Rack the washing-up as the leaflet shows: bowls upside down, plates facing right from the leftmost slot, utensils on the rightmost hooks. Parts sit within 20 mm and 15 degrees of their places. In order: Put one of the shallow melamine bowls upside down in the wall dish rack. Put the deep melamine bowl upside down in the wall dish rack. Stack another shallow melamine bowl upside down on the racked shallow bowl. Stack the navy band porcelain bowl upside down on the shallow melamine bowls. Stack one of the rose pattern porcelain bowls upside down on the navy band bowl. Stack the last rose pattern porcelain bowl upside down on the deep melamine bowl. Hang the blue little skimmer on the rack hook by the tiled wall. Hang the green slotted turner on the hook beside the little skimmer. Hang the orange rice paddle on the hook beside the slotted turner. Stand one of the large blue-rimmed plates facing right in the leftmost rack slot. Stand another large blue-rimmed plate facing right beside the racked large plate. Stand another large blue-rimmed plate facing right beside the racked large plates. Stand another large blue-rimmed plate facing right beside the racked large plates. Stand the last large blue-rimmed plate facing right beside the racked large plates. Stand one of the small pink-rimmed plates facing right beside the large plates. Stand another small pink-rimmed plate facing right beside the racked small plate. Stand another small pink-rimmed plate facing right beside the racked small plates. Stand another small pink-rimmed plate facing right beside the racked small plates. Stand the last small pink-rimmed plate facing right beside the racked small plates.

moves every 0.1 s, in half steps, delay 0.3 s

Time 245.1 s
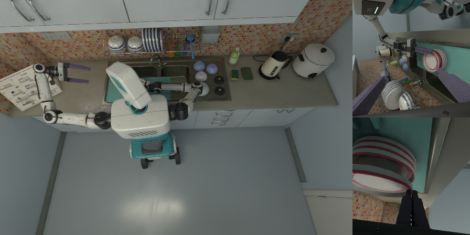C568 R410816441418556513483499401003e540775423 L350741430585550518451586490128e311739353

R542402542492524534500
R544402541494524536500
R544402541494524536500
R546404541492524536500
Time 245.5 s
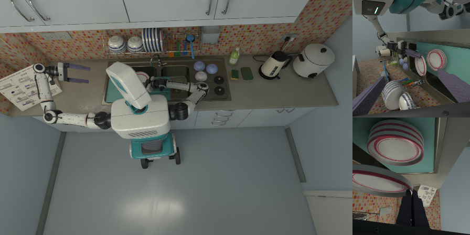C568 R417796448411540523471489405003e550773417 L350741430585550518451587490128e311739353

R550410540488524535500
R553416540484522535500
R559424537479520534500
R565432536476518535500
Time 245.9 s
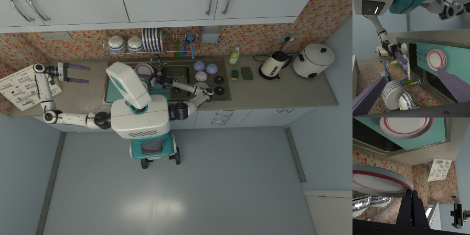C568 R427774457409518538459474413003e558776408 L350741430585550518451587490128e311739353

R569438533474518535500
R569440533474516535500e517506469
R569440535474516535500e514504475
R569440535471516533500
